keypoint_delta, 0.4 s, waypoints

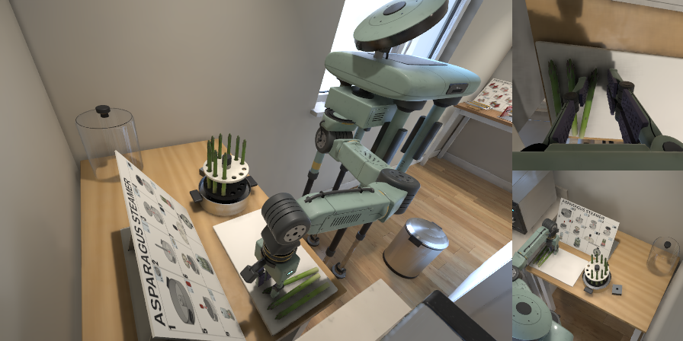R 102 547 289, 5 100 4, -61 0 79, 29. Base. Camera 1423, 7 59 81, 99 -12 0

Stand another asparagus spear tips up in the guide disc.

R501499498500500501500499501 B500500500
